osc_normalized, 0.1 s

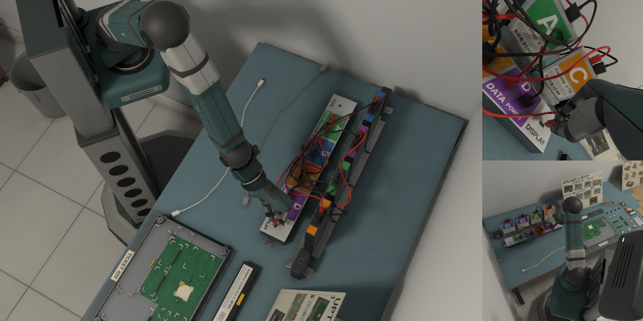R 281 -520 78, -17 -24 -96, 67 -74 7, 0, tips 15 36 124, 16 53 126, 6 45 63. Base. Camera 124 -995 1431, 9 44 -89, 94 -33 -7

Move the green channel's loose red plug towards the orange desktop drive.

[0.000, -0.004, -0.007, 0.041, -0.007, -0.042, 1.00, 0.000, 0.000, 0.000, 0.000, 0.000, 0.000, 0.000, 0.000, 0.000, 0.000, 0.000, 0.000]
